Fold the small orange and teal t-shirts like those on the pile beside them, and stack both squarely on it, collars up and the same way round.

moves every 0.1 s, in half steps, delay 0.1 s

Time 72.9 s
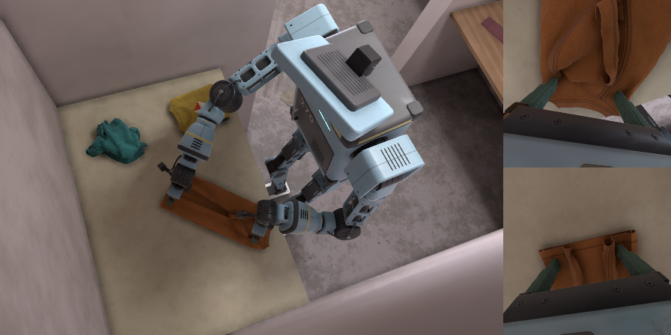C568 R471915387483598507535500594105e514833447 L552914353500600498534502594105e627877344

Le494470425
Le490466427
Le486462432
Le486460439
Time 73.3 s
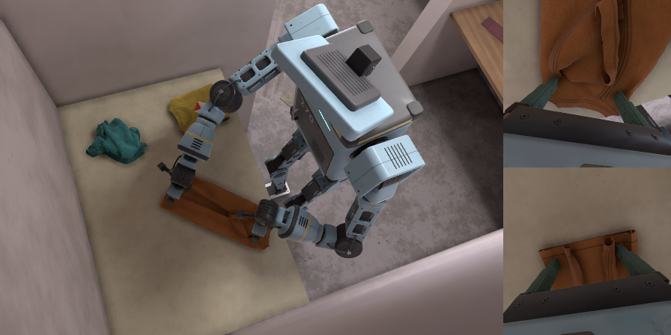C568 R471915387483598507535500594105e514833448 L552914353500600498535502594105e625872332

L500500500e491472461
Le497490485
hold
hold
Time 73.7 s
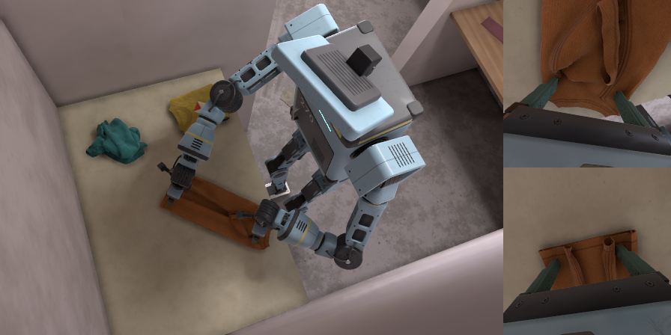C568 R471915387483598506535500594105e514833447 L552914353500600499534501594105e623866323

hold
R496502499500498500500 L501502506503498500500
R493502499500496503500 L503504515503496500500
R493502499500492503500 L504504524501494498500
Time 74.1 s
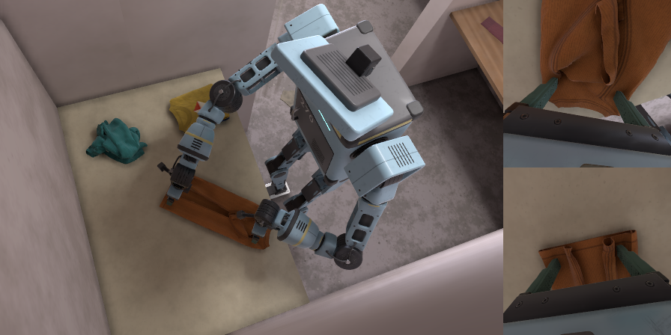C568 R471915387483598507534500594105e514833447 L552915354500600500534500594105e623866324

R492500501500490503500 L503502531500490500500
R490500500501486506500 L505502538500486500500
R488502498501484506500 L506502546500484500500
R487502497501480506500 L505502556501482498500
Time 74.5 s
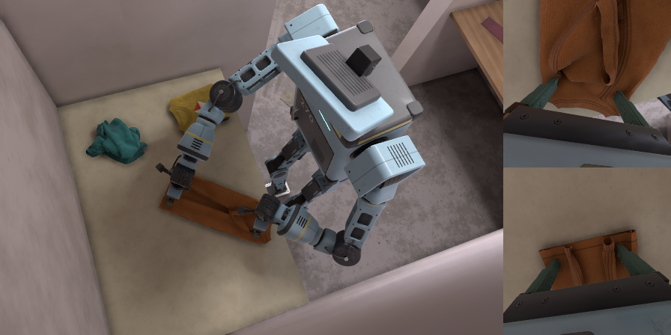C568 R469915387479598506526500597105e514833448 L553915361500600500525500597105e623870329

R487500494501478508500 L504502561501480498500
R487500494501476508500 L502502567500476500500
R488500493501474508500 L500502570500474500500
R488500493500474510500 L498502571500474500500
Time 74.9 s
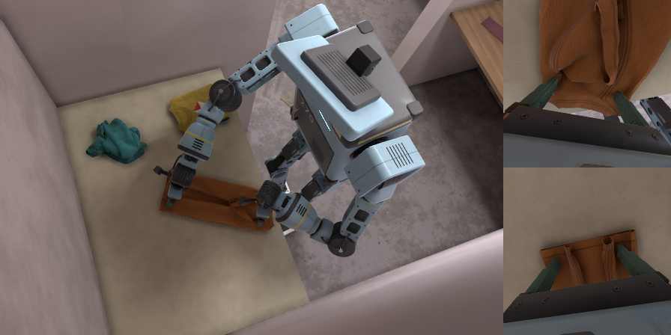C568 R467915386474597503509500600105e513833449 L554915375500600500509500600105e620875340

R489500491500474510500 L496502571500474500500
R492500491498474509500 L493502572500474500500
R493500489498476509500 L491502568502476501500
R495502491498476509500 L489502564502478501500
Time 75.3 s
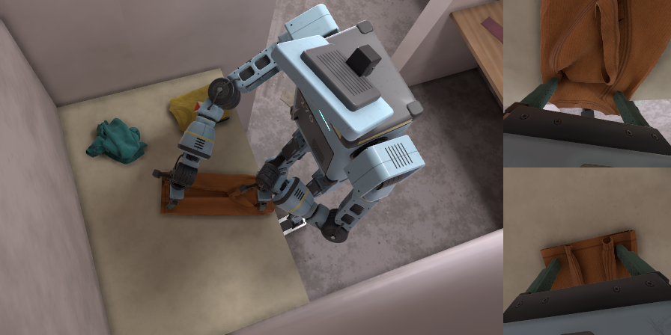C568 R465915384467594497490500599105e512833451 L553915390500600500489500599105e617878353

R496502489498478509500 L489502558501478498500
R496500492498480506500 L488502552501480498500
R501500493498482506500 L487502547500482500500
R499502494498486506500 L489504538500486500500
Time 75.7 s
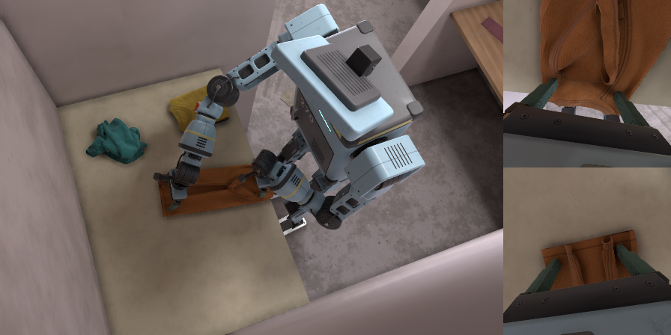C568 R464915382464593491475500597105e511833453 L551914401500600500475500597105e614879362

R499502494499488504500 L491504529502488501500
R500500497499492502500 L493502521502492501500
R500500497499496502500 L497502513500496500500
L498504506500498500500
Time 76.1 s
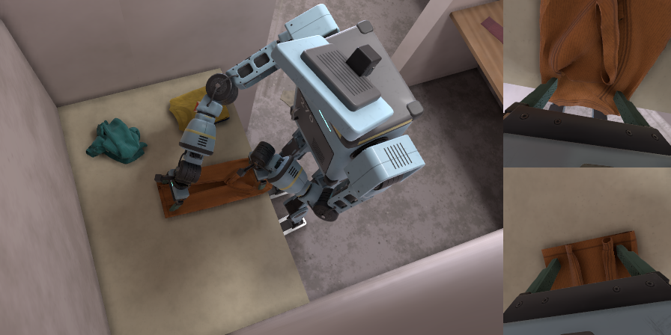C568 R464915381462591487467500594105e510833455 L549914408500600500466500594105e612880369

hold
hold
R500502500
L501502498
R506502502 L507502501
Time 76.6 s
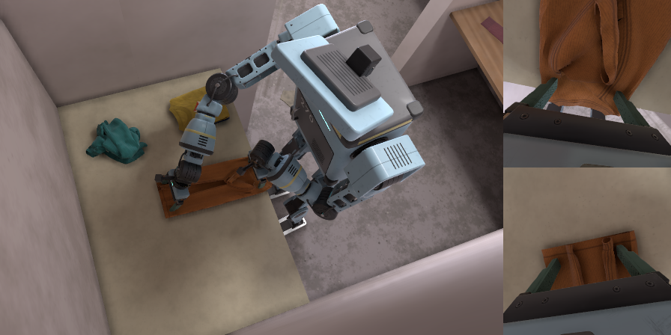C568 R464915381461591486466500594105e510833455 L548914409500600500465500594105e612880369

R510502503 L512504502
R512502505 L513504503
R510504503 L512504502
R506504502 L508504499
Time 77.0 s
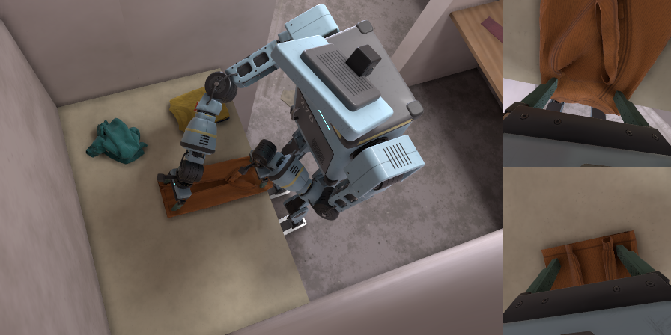C568 R466915382461591486466500594105e509833457 L551915410500600500465500594105e614880370

R504500501e496492502 L504502498
R504486501 L498488496498504509500
R502472501 L492472494496506517500
R498460499 L488462490495508522500
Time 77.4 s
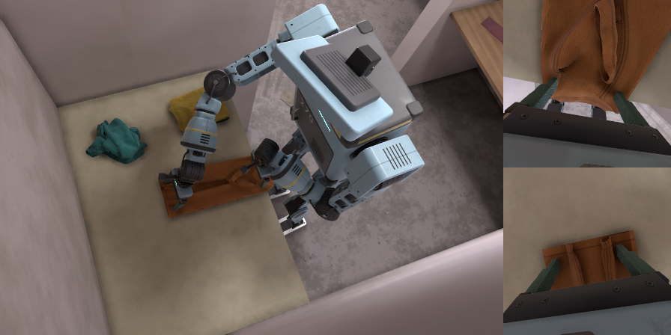C568 R467912382461591486466500594105e507831458 L550912409493600498467499595105e615880368

R498456499498500499494 L485458487495510522494
R500468503498512493500 L482464480494518513500
R502480504496526489492 L479474475495526503493e470490465
R503486505496532486500 L473480467493532499500
